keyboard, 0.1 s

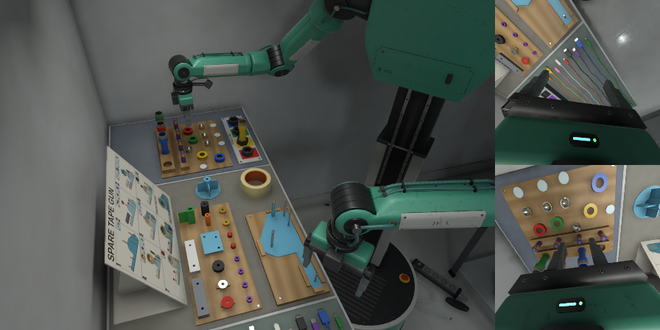R -221 770 1144, 1 100 0, 27 0 -96, 46. L 185 676 423, 0 100 0, 82 0 -57, 110. Base. Camera 929, 1 66 75, 100 -1 0

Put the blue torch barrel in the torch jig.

R> a21 f5 s6
